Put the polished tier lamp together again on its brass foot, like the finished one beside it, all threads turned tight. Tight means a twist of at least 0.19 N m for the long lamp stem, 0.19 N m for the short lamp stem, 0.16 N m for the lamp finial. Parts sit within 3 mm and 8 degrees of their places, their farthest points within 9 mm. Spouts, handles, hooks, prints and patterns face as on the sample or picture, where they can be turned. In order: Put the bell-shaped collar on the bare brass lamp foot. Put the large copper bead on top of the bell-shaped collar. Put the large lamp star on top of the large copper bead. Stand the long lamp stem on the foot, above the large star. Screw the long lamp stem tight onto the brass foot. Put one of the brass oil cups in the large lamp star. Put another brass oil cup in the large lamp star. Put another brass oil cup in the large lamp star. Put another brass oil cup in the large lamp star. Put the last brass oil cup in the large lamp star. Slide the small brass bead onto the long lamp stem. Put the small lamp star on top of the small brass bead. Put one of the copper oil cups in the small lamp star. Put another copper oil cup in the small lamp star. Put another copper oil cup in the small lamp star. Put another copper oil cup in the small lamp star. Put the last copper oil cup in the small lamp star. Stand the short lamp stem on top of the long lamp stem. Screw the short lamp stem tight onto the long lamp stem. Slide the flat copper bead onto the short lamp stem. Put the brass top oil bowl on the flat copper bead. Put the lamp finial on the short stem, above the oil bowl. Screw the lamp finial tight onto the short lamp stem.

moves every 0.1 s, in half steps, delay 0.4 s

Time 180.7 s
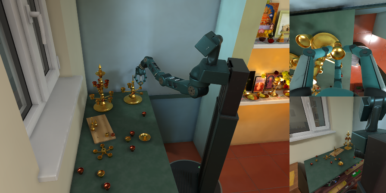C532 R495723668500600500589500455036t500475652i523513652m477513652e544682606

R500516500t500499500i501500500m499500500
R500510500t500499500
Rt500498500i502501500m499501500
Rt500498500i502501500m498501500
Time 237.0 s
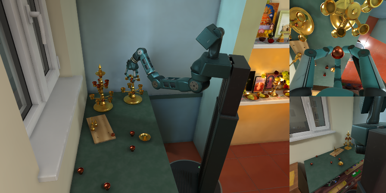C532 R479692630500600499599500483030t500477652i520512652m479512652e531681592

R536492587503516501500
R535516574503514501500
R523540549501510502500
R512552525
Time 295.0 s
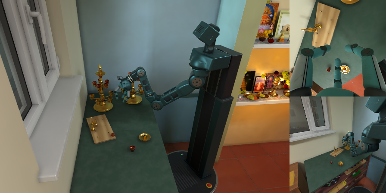C532 R463705566471596493592530525045t500470653i526515652m474515652e529711567

R527542397505472490500
R529544398505472490500
R532544400506472489500
R534546401506474489500
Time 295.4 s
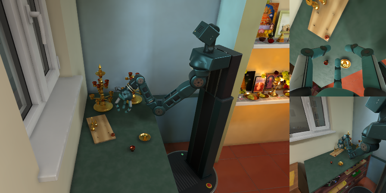C532 R468714544481598492588521543045t500470653i526515652m474515652e531715556

R536546404507474491500
R538546404505472492500
R539546407505472492500
R536546417506476493500
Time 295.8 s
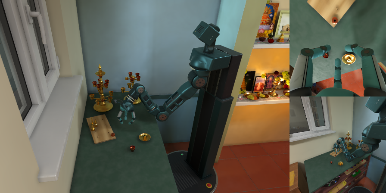C532 R474723523490599494579512560045t500470653i526515652m474515652e535719545

R529546437506482493500
R522542457505488496500
R511534479501494497500
R503528492
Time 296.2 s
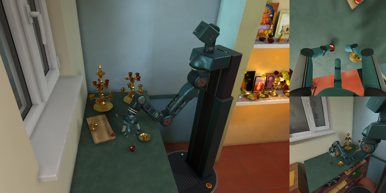C532 R483733503497600497566504575045t500470653i526515652m474515652e540721535

R500516500
hold
hold
hold
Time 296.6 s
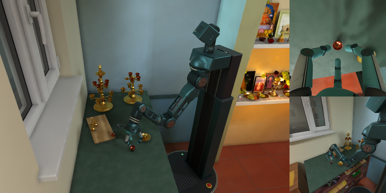C532 R487741495500600500560499580045t500470653i526515652m474515652e545723531

hold
R500514500
R498528501500498500500
R498536501
R500536500t500503500i498499500m502499500
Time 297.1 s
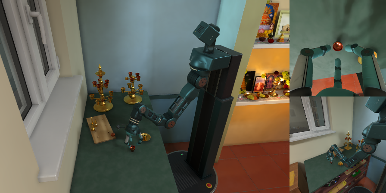C532 R487743495500600500560500580045t500470653i526515652m474515652e546724532

R500532500t500505500i493496500m504498500
R501524502t500505500i492495500
R501514502t500505500i496498500m504498500
Rt500505500i496498500m504498500
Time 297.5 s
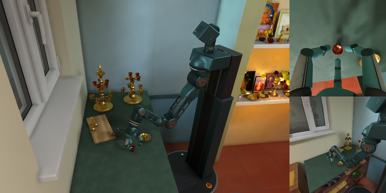C532 R486748495500600500560500580044t500470653i526515652m474515652e547725533

Rt500502500m504498500
Rt500502499i498499499m502499499
Rt500505498i494497497m506497497
Rt500509496i490494495m510494495
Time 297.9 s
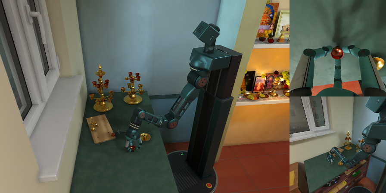C532 R487753495500600500560500580033t500475653i520512652m477513652e550726534

Rt500509496i489494495m511494495
hold
R500496500
R497486503500502500500
R492474512500504500500
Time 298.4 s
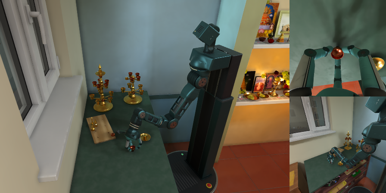C532 R487753495500600500560500580030t500477652i519511652m479512652e550726534

R480466531500510500500
R471462552500516500500
R461458571500522500500
R457456583500524500500
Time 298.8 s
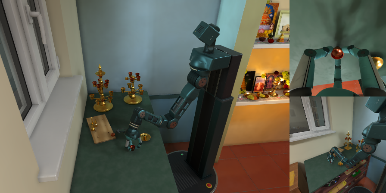C532 R486751496500600500560500580030t500477652i519511652m479512652e549726534

R458456590500526500500
R458456591500526500500
R459456593502526499500
R462456594502526499500
